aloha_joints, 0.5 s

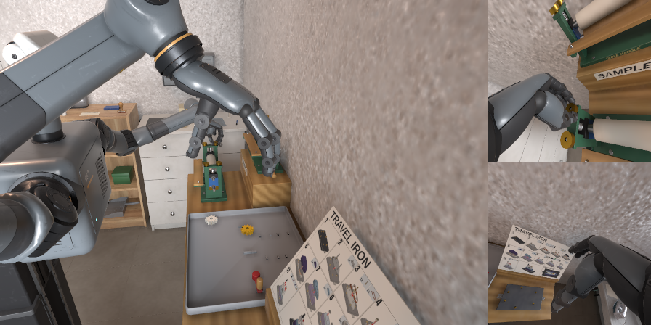R joints 38 121 11 120 110 -97 62, 412 -330 590, 0 0 -100, 91 -42 0, 96, tips 17 -13 122, 29 106 123, 6 107 125, -18 107 121. L joints 6 60 17 80 48 -70 11, 517 684 196, -1 0 -100, -89 -45 1, 15, tips 17 -32 123, 25 -64 125, 6 -61 124, -13 -42 57. Torso joints 756. Base. Camera 339 -730 775, 20 87 -44, 97 -22 1
[0.111, 1.053, 0.304, 1.397, 0.844, -1.215, 0.197, 0.15, 0.017, -0.032, 0.123, 0.025, -0.064, 0.125, 0.006, -0.061, 0.124, -0.013, -0.042, 0.057, 0.665, 2.119, 0.194, 2.088, 1.927, -1.691, 1.077, 1.00, 0.017, -0.013, 0.122, 0.029, 0.106, 0.123, 0.006, 0.107, 0.125, -0.018, 0.107, 0.121, 0.756, 0.000, 0.000, 0.000]

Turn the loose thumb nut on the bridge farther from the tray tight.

[0.220, 1.118, 0.320, 1.178, 1.227, -1.272, -0.478, 0.00, 0.023, -0.071, 0.102, 0.023, -0.043, 0.116, 0.006, -0.044, 0.115, -0.013, -0.042, 0.057, 0.672, 2.114, 0.189, 2.089, 1.923, -1.695, 1.077, 1.00, 0.017, -0.013, 0.122, 0.029, 0.106, 0.124, 0.006, 0.107, 0.125, -0.018, 0.107, 0.121, 0.756, 0.000, 0.000, 0.000]
